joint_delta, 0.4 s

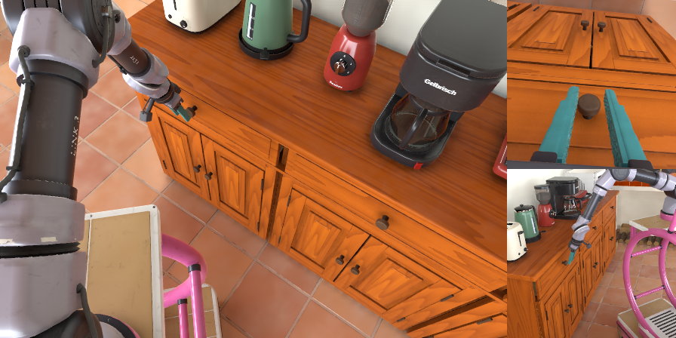R joints -82 65 -2 85 -42 20 66, 377 598 74, 24 24 -94, -71 71 0, 31. Camera 442 -150 912, 12 52 -84, 98 -18 3

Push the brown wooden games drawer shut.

R543431584573508573439549
